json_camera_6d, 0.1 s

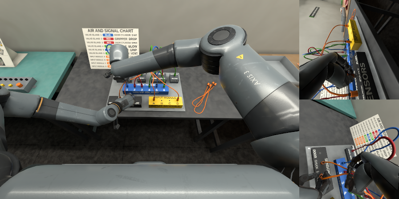R -127 -108 681, 33 59 74, -52 -54 66, 0, tips 18 36 108, 24 52 110, 6 45 63, -14 43 56. L -140 6 737, -24 -18 95, -89 43 -14, 4, tips 16 -38 123, 24 -57 124, 6 -61 125, -13 -53 121. Base. Head 0 57. Camera 713, 0 -54 -84
{"right": {"position": [-0.127, -0.108, 0.681], "rotation": [-0.789, 0.601, -0.130, -0.521, -0.541, 0.660], "gripper": 0.000, "thumb": [0.018, 0.036, 0.108], "index": [0.024, 0.052, 0.110], "middle": [0.006, 0.045, 0.063], "ring": [-0.014, 0.043, 0.056]}, "left": {"position": [-0.140, 0.006, 0.737], "rotation": [0.384, 0.885, 0.264, -0.891, 0.430, -0.144], "gripper": 0.004, "thumb": [0.016, -0.038, 0.123], "index": [0.024, -0.057, 0.124], "middle": [0.006, -0.061, 0.125], "ring": [-0.013, -0.053, 0.121]}, "base": [0.000, 0.000, 0.000], "head": [-0.001, 0.999]}

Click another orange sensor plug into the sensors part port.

{"right": {"position": [-0.127, -0.109, 0.682], "rotation": [-0.789, 0.600, -0.130, -0.520, -0.541, 0.661], "gripper": 0.000, "thumb": [0.018, 0.043, 0.105], "index": [0.023, 0.045, 0.106], "middle": [0.006, 0.045, 0.064], "ring": [-0.013, 0.043, 0.056]}, "left": {"position": [-0.141, 0.006, 0.739], "rotation": [0.384, 0.886, 0.260, -0.891, 0.430, -0.147], "gripper": 0.000, "thumb": [0.022, -0.071, 0.106], "index": [0.022, -0.037, 0.115], "middle": [0.006, -0.045, 0.118], "ring": [-0.013, -0.053, 0.121]}, "base": [0.000, 0.000, 0.000], "head": [0.000, 0.999]}
